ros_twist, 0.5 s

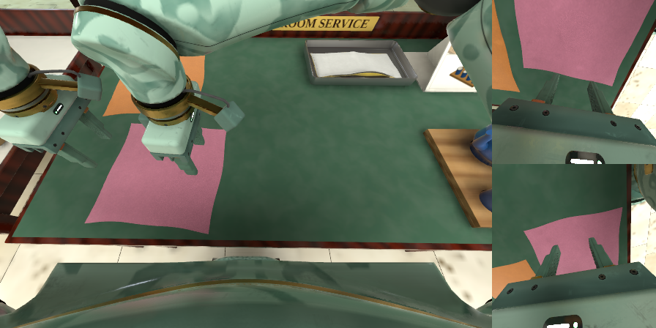R 364 96 917, -1 -1 -100, -100 10 0, 55. L 380 290 915, 0 0 -100, -100 9 0, 55. Base. Head 0 63. Camera 189 0 1220, 45 0 -89, 0 -100 0

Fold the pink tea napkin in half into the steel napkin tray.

right_twist: {linear: {x: 0.005, y: 0.001, z: -0.099}, angular: {x: 0.00, y: -0.02, z: -0.02}}
right_gripper: {position: 0.055}
left_twist: {linear: {x: 0.006, y: 0.002, z: -0.097}, angular: {x: 0.01, y: 0.01, z: -0.03}}
left_gripper: {position: 0.055}
cmd_vel: {linear: {x: 0.000, y: 0.000}, angular: {z: 0.000}}
head: {pan: 0.00, tilt: 0.00}
